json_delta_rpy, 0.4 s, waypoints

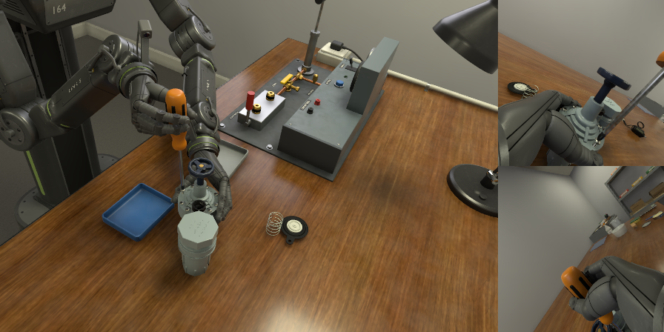R 575 -220 247, 99 14 -9, 14 -99 1, 9, tips 14 28 103, 20 51 104, 5 49 104, -8 37 47, -18 35 43. L 601 -223 70, 8 -95 -31, -100 -8 -1, 71, tips 12 1 104, 18 -87 105, 3 -79 107, -10 -79 103, -23 -77 90. Camera 840 -581 566, -29 69 -67, 87 49 12

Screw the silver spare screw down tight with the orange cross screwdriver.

{"right": {"position": {"x": 1.8, "y": 2.1, "z": 3.2}, "rotation": {"roll": 0.0, "pitch": -0.7, "yaw": 0.2}, "grip": 0.16, "thumb": {"thumb_x": 0.2, "thumb_y": -2.5, "thumb_z": 0.6}, "index": {"index_x": 0.1, "index_y": 2.0, "index_z": 0.0}, "middle": {"middle_x": 0.1, "middle_y": 2.5, "middle_z": 0.6}, "ring": {"ring_x": -0.1, "ring_y": -0.2, "ring_z": -0.6}, "little": {"little_x": 0.5, "little_y": -0.7, "little_z": 0.5}}, "left": {"position": {"x": 0.6, "y": 0.6, "z": -1.0}, "rotation": {"roll": 0.0, "pitch": 0.6, "yaw": 0.1}, "grip": 0.70, "thumb": {"thumb_x": 1.3, "thumb_y": -19.0, "thumb_z": 1.0}, "index": {"index_x": -1.9, "index_y": 8.8, "index_z": 2.2}, "middle": {"middle_x": -0.2, "middle_y": 14.0, "middle_z": -1.9}, "ring": {"ring_x": 0.1, "ring_y": 1.2, "ring_z": 0.2}, "little": {"little_x": 0.0, "little_y": -0.1, "little_z": 0.0}}}
